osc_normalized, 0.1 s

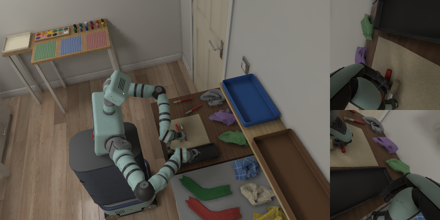R 500 -288 853, 0 0 -100, 88 47 0, 28, tips 12 19 105, 18 60 106, 4 60 105. L 479 -67 775, 3 49 -87, -100 6 -1, 19, tips 13 -24 104, 18 -55 105, 4 -55 106. Base. Camera 283 -1055 2262, 8 64 -76, 97 -22 -9

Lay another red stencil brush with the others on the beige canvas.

[0.000, 0.000, 0.000, 0.000, 0.000, 0.000, 0.30, 0.000, 0.000, 0.000, 0.000, 0.000, 0.000, 0.000, 0.000, 0.000, -0.006, -0.011, 0.026, -0.012, 0.003, 0.014, 0.54, 0.000, 0.000, 0.000, 0.000, 0.000, 0.000, 0.000, 0.000, 0.000, 0.000, 0.000, 0.000]
